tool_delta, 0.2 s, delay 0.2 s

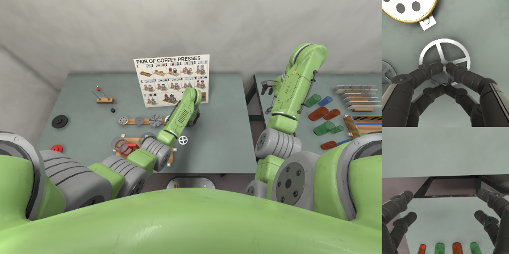R 372 597 394, 0 100 0, 1 0 100, 91, tips 18 -54 147, 18 54 147, -18 53 147, -18 -54 146. L 4 818 400, 0 100 0, 50 0 86, 1, tips 19 7 147, 18 -10 147, -18 -6 146, -18 6 146. Base. Head 0 66. Camera 857, 0 91 40, 100 0 0

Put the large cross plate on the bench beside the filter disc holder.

R500501500500500500501t500500500i500500500m500500500r500500500 L501501501500500500499t500491496i500513494m500510496r500490496 B500500500 E500500
